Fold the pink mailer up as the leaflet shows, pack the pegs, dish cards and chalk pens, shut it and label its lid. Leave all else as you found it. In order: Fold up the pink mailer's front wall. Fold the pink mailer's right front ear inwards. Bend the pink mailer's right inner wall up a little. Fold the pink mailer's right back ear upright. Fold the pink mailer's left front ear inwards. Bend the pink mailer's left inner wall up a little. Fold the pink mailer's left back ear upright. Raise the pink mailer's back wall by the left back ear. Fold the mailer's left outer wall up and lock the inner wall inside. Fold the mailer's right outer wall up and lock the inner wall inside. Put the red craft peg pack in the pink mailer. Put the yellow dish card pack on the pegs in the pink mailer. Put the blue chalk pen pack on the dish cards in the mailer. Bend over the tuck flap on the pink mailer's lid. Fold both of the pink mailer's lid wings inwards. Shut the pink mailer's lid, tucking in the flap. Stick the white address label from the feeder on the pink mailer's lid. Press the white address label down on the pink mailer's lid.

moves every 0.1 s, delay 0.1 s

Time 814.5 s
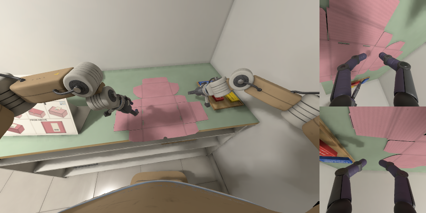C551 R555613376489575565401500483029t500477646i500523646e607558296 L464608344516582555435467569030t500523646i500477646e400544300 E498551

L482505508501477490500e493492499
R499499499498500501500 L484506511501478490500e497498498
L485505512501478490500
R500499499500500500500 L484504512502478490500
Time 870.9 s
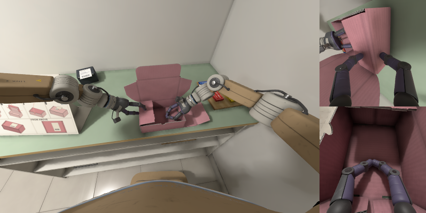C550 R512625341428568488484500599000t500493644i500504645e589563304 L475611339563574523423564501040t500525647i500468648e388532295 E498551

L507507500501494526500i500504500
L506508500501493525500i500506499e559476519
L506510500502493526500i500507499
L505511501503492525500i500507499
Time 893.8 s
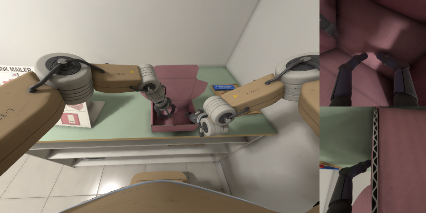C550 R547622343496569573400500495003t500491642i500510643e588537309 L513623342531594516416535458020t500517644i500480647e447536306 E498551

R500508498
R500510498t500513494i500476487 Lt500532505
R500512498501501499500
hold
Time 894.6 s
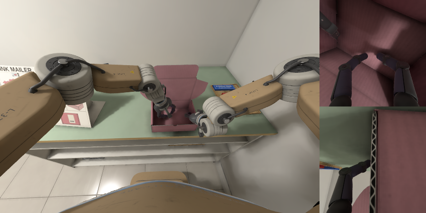C550 R547623343497568573400500495003t500490642i500510643e588538309 L513623343531594516416535458020t500517644i500480647e448536306 E498551

hold
hold
hold
R500513498 Lt500532505
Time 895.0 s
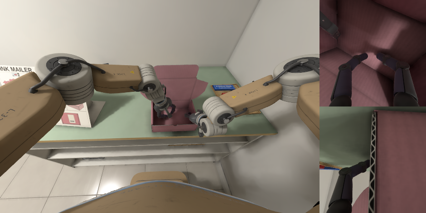C550 R547623344497569573400500496003t500490642i500510643e588538310 L513623343531594516416535458020t500517644i500480647e448536306 E498551

R500514498e499514500
R501514498e501514499
R501514498
hold
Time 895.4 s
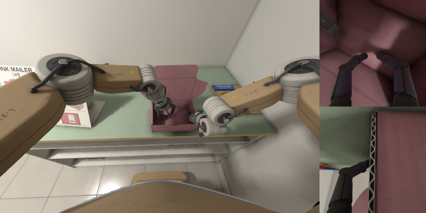C550 R547623344497569572400500496003t500490642i500510643e589539309 L513623343531594517417535458020t500517644i500480647e448536306 E498551

hold
R500502497501500500500
R501491496500500499500t500510495i500482491
R501490497t500504498i500493497
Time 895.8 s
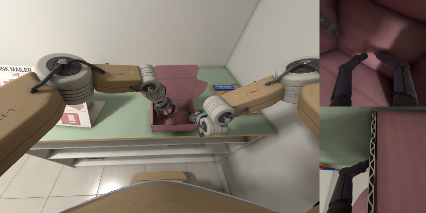C550 R547622342497570571400501496004t500490643i500511644e589539308 L513623342531594516416535458021t500517644i500480647e447536305 E498551

Rt500499499i500500499 Lt500532505
Rt500497500i500502499
Rt500495500i500503499
Lt500530505
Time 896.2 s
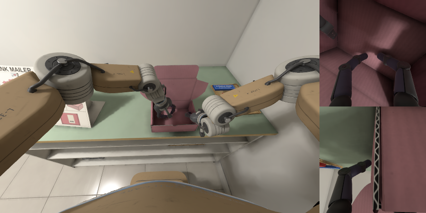C550 R547620342497569572400501496011t500487642i500515644e588539309 L513623342531594516416535458022t500519644i500480647e447536305 E498551

hold
Lt500529505
hold
Ri500499499
Lt500528506
hold
Ri500499500
Lt500527506
hold
R498499498i500498500
hold
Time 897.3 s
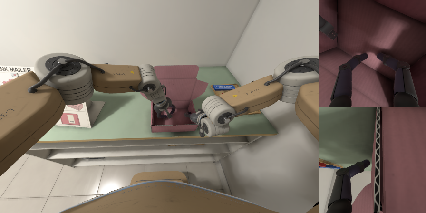C550 R547620342498569572400501496014t500485642i500516643e588539309 L513623342531594516416535458022t500518644i500480647e447536305 E498551

R498499498i500499500 Lt500526506
hold
hold
R499499498499500500500 Lt500525505
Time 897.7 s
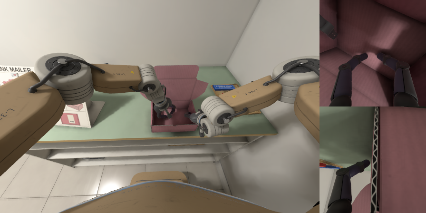C550 R547621342498569572400501496013t500485642i500515644e588539309 L513623342531594516416535458021t500518645i500480647e447536305 E498551

hold
hold
hold
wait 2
R499488498496500500500
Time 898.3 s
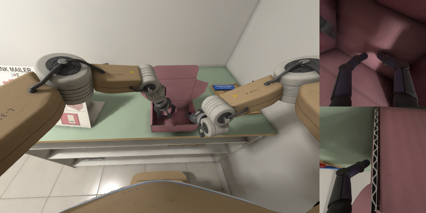C550 R547621342498570572400501496013t500485642i500515644e588539309 L513623342531594516416535458022t500518645i500480647e447536305 E498551

R499478496492500500500e507475498 Lt500524504
R498475495491499500500i500501500e509471497
R498476496491499500500t500499500e509468494 L496506497
R499477497491499501500t500496502i500504501e508468494 L496497497
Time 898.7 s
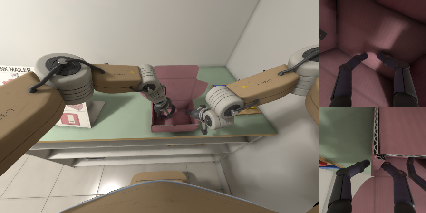C550 R547613340497577564400500495014t500485642i500515644e591527307 L513623342530594516416534458022t500518645i500480647e447536305 E498551

R499479498491499501500t500494503i500506502 L496487497
R499480498491499501500i500505502 L495478497t500518503
R499481498491499501500t500496502i500504502 L494472496t500506501
R499481498492499502500t500497501 L491466493t500486498
